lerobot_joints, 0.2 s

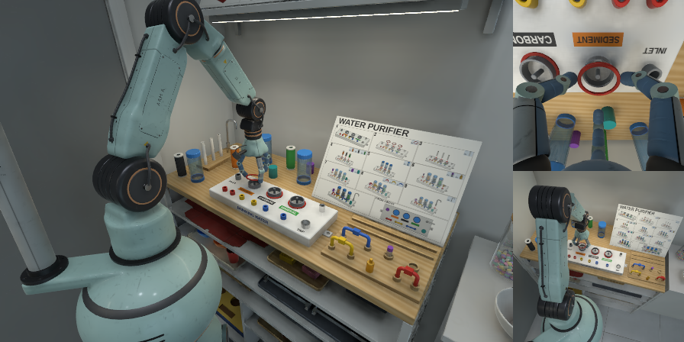R joints 44 25 115 8 33 -62, 313 -316 79, 3 -3 -100, 98 19 2, 70, tips 0 -41 147, 36 21 147, -40 23 147. Torso joints 296. Base. Camera -599 -226 591, 87 -9 -48, -13 -99 -5
{"j1.pos": 44.3, "j2.pos": 24.9, "j3.pos": 115.1, "j4.pos": 8.4, "j5.pos": 33.5, "j6.pos": -62.1, "grip.pos": 49, "thumb_x.pos": 0.0, "thumb_y.pos": -41.3, "thumb_z.pos": 146.7, "index_x.pos": 36.1, "index_y.pos": 20.9, "index_z.pos": 146.7, "middle_x.pos": -40.3, "middle_y.pos": 23.1, "middle_z.pos": 146.8, "t1.pos": 295.5, "forward.pos": 0.0, "left.pos": 0.0, "turn_left.pos": 0.0}

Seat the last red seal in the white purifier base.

{"j1.pos": 44.4, "j2.pos": 24.9, "j3.pos": 116.2, "j4.pos": 9.1, "j5.pos": 31.0, "j6.pos": -62.9, "grip.pos": 49, "thumb_x.pos": 0.0, "thumb_y.pos": -41.0, "thumb_z.pos": 146.6, "index_x.pos": 36.1, "index_y.pos": 21.0, "index_z.pos": 146.1, "middle_x.pos": -40.3, "middle_y.pos": 23.0, "middle_z.pos": 146.8, "t1.pos": 295.5, "forward.pos": 0.3, "left.pos": 0.0, "turn_left.pos": 0.0}
